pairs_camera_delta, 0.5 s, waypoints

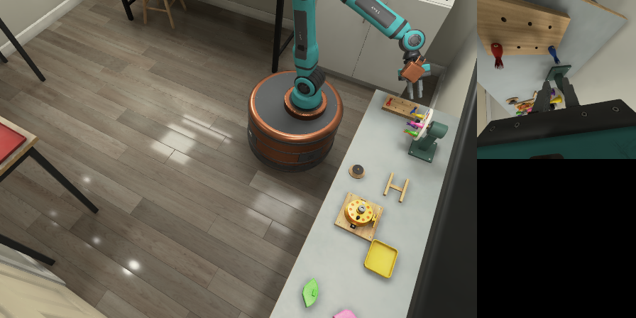R 753 -270 1352, 20 95 23, 97 -16 -18, 24. Base. Camera 1952, -3 -52 -85

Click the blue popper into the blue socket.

position x=+19 y=+12 z=+32 rotation rx=-4.9 ry=-14.5 rz=-1.4 grip=+1 | base forward=+0 left=+0 turn_left=+0.0
